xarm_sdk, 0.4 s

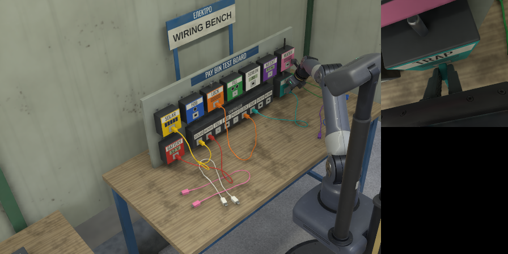R 636 -350 62, 51 0 -86, 2 -100 1, 14. Base. Camera -601 1150 1242, 67 -46 -58, -62 -78 -8
arm.set_servo_cartesian([636.2, -350.5, 61.9, 179.2, -30.3, 1.4])
arm.set_gripper_position(106)
base.move(0.0, 0.0, 0.0)

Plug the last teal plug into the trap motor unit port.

arm.set_servo_cartesian([634.8, -350.2, 61.9, 179.7, -30.5, 1.1])
arm.set_gripper_position(260)
